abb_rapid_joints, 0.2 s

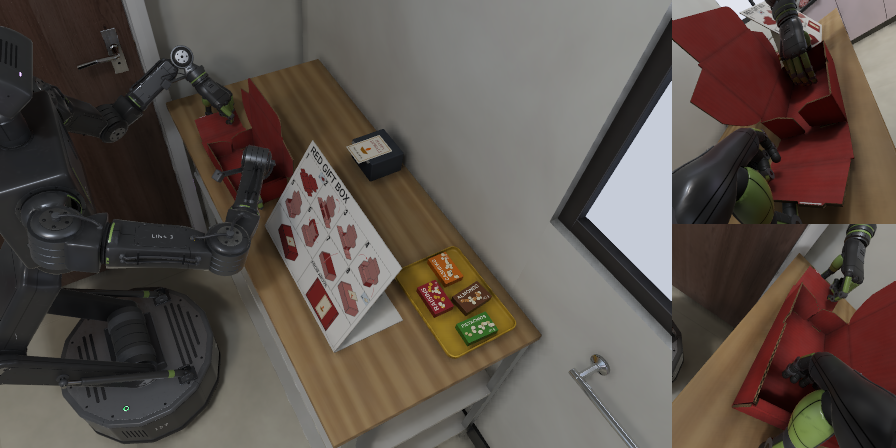R joints 73 21 -86 82 85 -58 -30, 492 4 24, 5 -15 -99, 7 99 -15, 84, tips 14 -3 125, 21 95 125, 4 97 125, -12 97 121, -28 97 106. L joints 26 28 10 85 65 -95 -60, 501 316 39, 8 -13 -99, -51 85 -15, 28, tips 16 -17 107, 16 -77 108, 6 -43 74, -10 -40 66, -21 -40 59. Torso joints 394. Base. Camera 234 -984 1188, 29 54 -79, 90 -44 3
T_ROB_R: MoveAbsJ [72.8,21.3,-86.4,82.1,84.9,-58.1,-29.7], vmax, fine, tool0;
T_ROB_R: g_MoveTo 83.8;
T_ROB_R: Set_thumb [14.4,-3.0,124.7];
T_ROB_R: Set_index [21.1,95.0,125.4];
T_ROB_R: Set_middle [4.0,96.5,125.2];
T_ROB_R: Set_ring [-12.2,97.1,121.5];
T_ROB_R: Set_little [-28.2,97.4,106.0];
T_ROB_L: MoveAbsJ [25.7,27.6,10.3,84.7,64.6,-95.2,-59.8], vmax, fine, tool0;
T_ROB_L: g_MoveTo 27.6;
T_ROB_L: Set_thumb [16.3,-17.2,106.7];
T_ROB_L: Set_index [16.1,-76.5,107.5];
T_ROB_L: Set_middle [6.4,-43.0,74.4];
T_ROB_L: Set_ring [-10.2,-40.3,65.8];
T_ROB_L: Set_little [-21.4,-39.6,59.2];
Set_torso [393.6];
Set_base [0.0,0.0,0.0];

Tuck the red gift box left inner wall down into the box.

T_ROB_R: MoveAbsJ [72.7,20.5,-87.3,81.4,84.0,-58.5,-29.2], vmax, fine, tool0;
T_ROB_R: g_MoveTo 88.5;
T_ROB_R: Set_thumb [14.5,-3.0,124.7];
T_ROB_R: Set_index [22.1,105.0,123.4];
T_ROB_R: Set_middle [3.1,96.8,125.8];
T_ROB_R: Set_ring [-12.2,97.3,121.5];
T_ROB_R: Set_little [-28.2,97.6,106.1];
T_ROB_L: MoveAbsJ [26.6,27.3,9.8,90.2,64.9,-97.8,-54.0], vmax, fine, tool0;
T_ROB_L: g_MoveTo 26.9;
T_ROB_L: Set_thumb [16.6,-17.4,106.6];
T_ROB_L: Set_index [15.8,-76.7,107.1];
T_ROB_L: Set_middle [6.3,-43.0,74.4];
T_ROB_L: Set_ring [-10.2,-40.3,65.4];
T_ROB_L: Set_little [-21.1,-39.6,59.3];
Set_base [0.0,-0.1,0.0];
